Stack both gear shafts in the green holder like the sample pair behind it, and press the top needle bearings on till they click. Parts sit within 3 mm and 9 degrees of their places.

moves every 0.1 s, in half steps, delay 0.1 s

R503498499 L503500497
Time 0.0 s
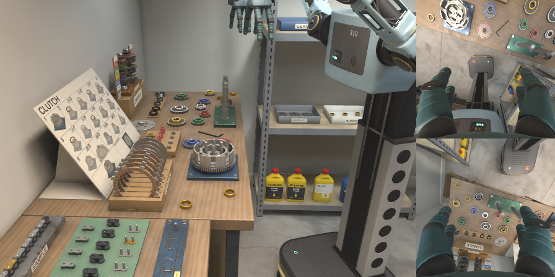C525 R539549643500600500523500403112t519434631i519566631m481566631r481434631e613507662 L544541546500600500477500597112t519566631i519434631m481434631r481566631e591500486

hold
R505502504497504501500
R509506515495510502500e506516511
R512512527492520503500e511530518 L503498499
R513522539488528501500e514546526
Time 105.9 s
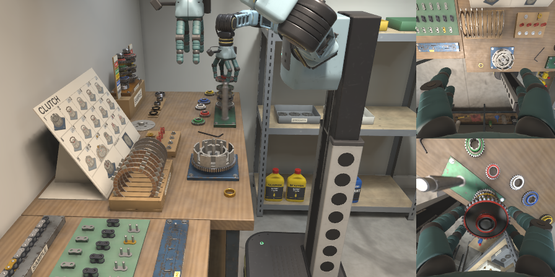C525 R523596619500600500445500583069t520459630i519544631m481545631r481457631e567542682 L492541470500600500508500600112t519566631i519434631m481434631r481566631e553520439

Ri502451485m502450485r503548485
Ri503451486m503450486r503548486
Rt498531494i503451486m503450486r503548486
Ri503451486m503450486r503548486
Ri503451486m503450486r503548486
R503498499t499532493i503451485m503450485r503548485
Ri503450485m503449485r503549485
Ri503450485m503449485r503549485
Ri503450485m503449485r503549485
Ri503451485m503450485r503548485
Ri503451485m503450485r503548485
Ri503451485m503450485r503548485
Ri503451486m503450486r503548486
R503504499t499531494i503451486m503450486r503548486
R503518499i503451486m503450486r503548486
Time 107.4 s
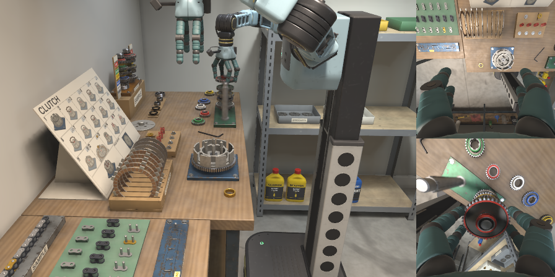C525 R523596619500600500445500583069t519459630i519544631m481545631r481457631e567542682 L492541470500600500508500600112t519566631i519434631m481434631r481566631e553520439

R503528499i503451486m503450486r503548486
R502530501i503451485m503450485r503548485
R502524501t499516498i502473497m502473497r502526497
Rt499500500i500501500m500501500r500501500
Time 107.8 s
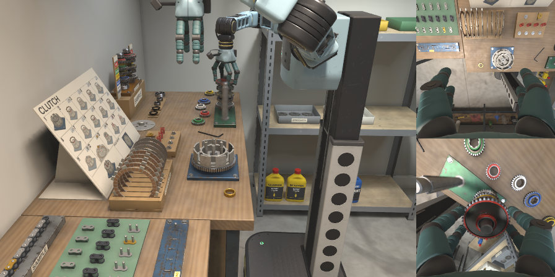C525 R523600619500600500445500583069t520459630i519544631m481545631r481457631e567543682 L492541470500600500508500600112t519566631i519434631m481434631r481566631e553520439

R503504499t500498500i500502500m500502500r500498500
Rt500496500i500504500m500504500r500496500
Rt500491500i500506500m500506500r500493500
Ri500506500m500506500r500493500
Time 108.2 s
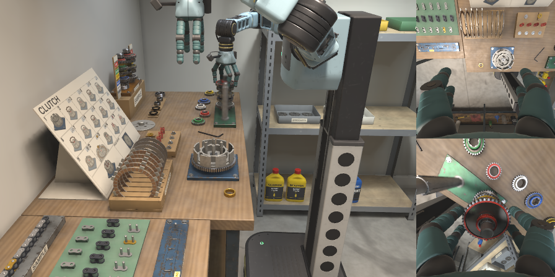C525 R523601618499600500445500583077t519455630i519548631m481549631r481453631e567543682 L492541470500600500508500600112t519566631i519434631m481434631r481566631e553520439

R504498502t499496500i500502500m500502500r500497500
R504498502t499500501m500498500
Rr500501500
Ri500499500
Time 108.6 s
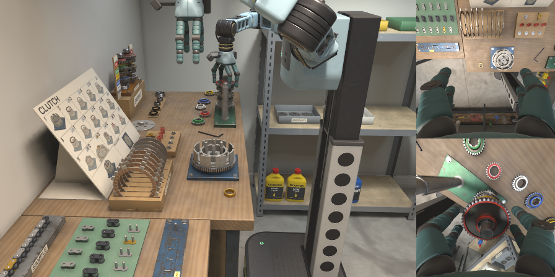C525 R523601619500600500445500583085t518450631i519551631m481551631r481449631e567543682 L492541470500600500508500600112t519566631i519434631m481434631r481566631e553520439

hold
R502492501
R502480501
R503458499
R503434499
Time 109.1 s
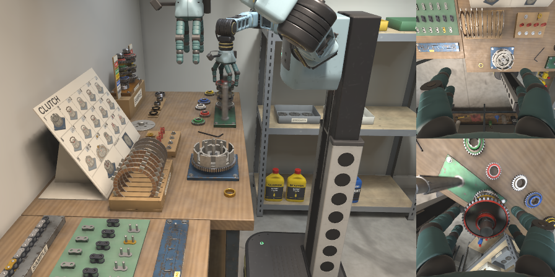C525 R523599619500600500445500583085t518450631i519551631m481551631r481449631e567543682 L492541470500600500508500600112t519566631i519434631m481434631r481566631e553520439

R503422499
R502428501
R502448501
R502470501
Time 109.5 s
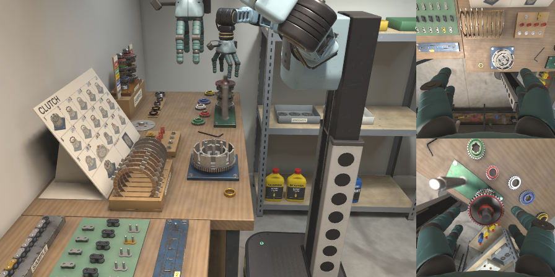C525 R523589619499600500445500583085t518450631i519551631m481551631r481449631e567540682 L492541470500600500508500600112t519566631i519434631m481434631r481566631e553520439

hold
hold
hold
hold
B500497501
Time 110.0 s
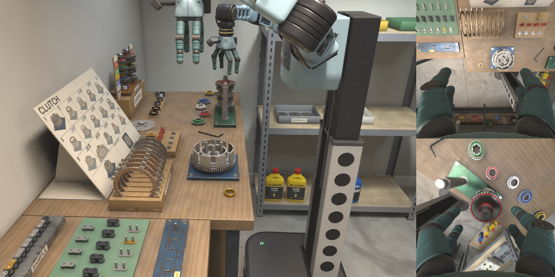C525 R523587619499600500445500583085t518450631i519551631m481551631r481449631e566540682 L492541470500600500508500600112t519566631i519434631m481434631r481566631e553520439

B500489505
B500476510
B500464515
B500453518
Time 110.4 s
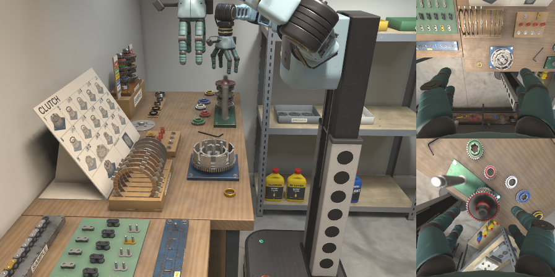C525 R522587624500600500442500582085t518450631i519551631m481551631r481449631e565540689 L495541474500600501506499600112t519566631i519434631m481434631r481566631e557520447

B500444522
B500438524
B500436526
B500437526
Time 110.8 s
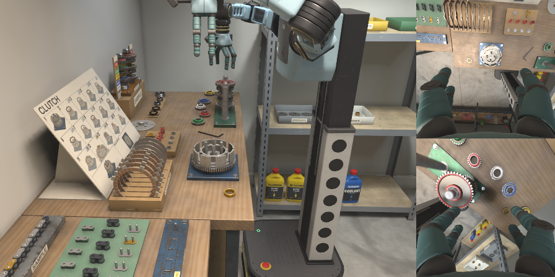C525 R520587644500600500437500578085t518450631i519551631m481551631r481449631e557540711 L503541493500600500499500600112t519566631i519434631m481434631r481566631e566520468

B500440525
B500445522
B500453519
B500463515
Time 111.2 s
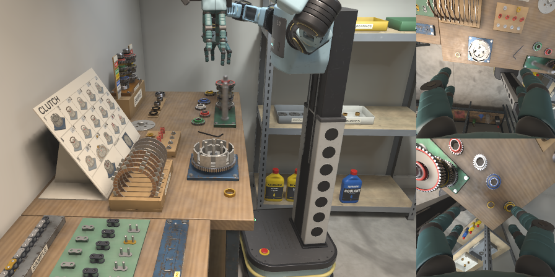C525 R516587662500600499432500574085t518450631i519551631m481551631r481449631e549540730 L508541511500600500493500600112t519566631i519434631m481434631r481566631e573520489

B500475510
B500488505
hold
hold
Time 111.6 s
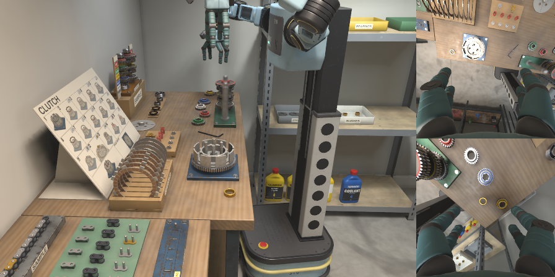C525 R514587667500600499431500572085t518450631i519551631m481551631r481449631e545540736 L510541515500600500491500600112t519566631i519434631m481434631r481566631e575520495

hold
hold
hold
hold
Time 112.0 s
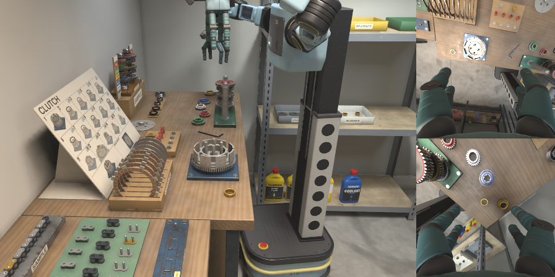C525 R514587666500600500431500572085t518450631i519551631m481551631r481449631e546540736 L510541514500600500491500600112t519566631i519434631m481434631r481566631e575520495

hold
hold
R497490497t500503500i500496500m500495500r500504500
R488484492501502498500t500511500i500488500m500487500r500513500
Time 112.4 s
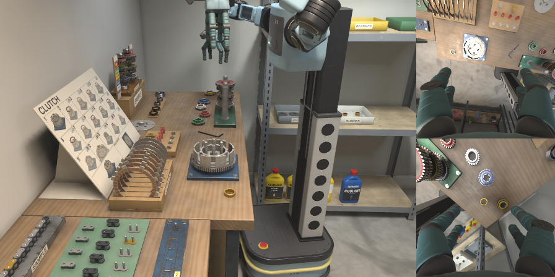C525 R514587666500600500431500572084t518450631i519550631m481550631r481450631e546540736 L510541514500600500491500600112t519566631i519434631m481434631r481566631e575520495

R463494479501508498500t500511500i500488500m500487500
R435514464500514500500t500511500i500488500m500487500r500512500
R411538450502518501500t500511500i500488500m500489500r500511500
R397554442501520503500t500511499i500482498m500482498r500518498
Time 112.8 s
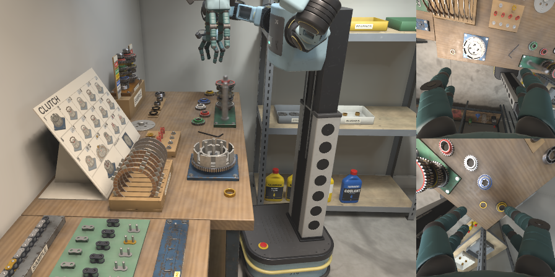C525 R506587662501600500435500576056t518464631i519536631m481535631r481464631e538540731 L510541515500600500491500600112t519566631i519434631m481434631r481566631e575520495

R392564437501522503500t500504500i500496500m500496500r500504500
R390568437499522502500t500512497i500482496m500482496r500518496e423520423
R392570437499522502500t500499500i500503501m500504501r500497501e427520418
R390572437498522504500t500498500e433522412
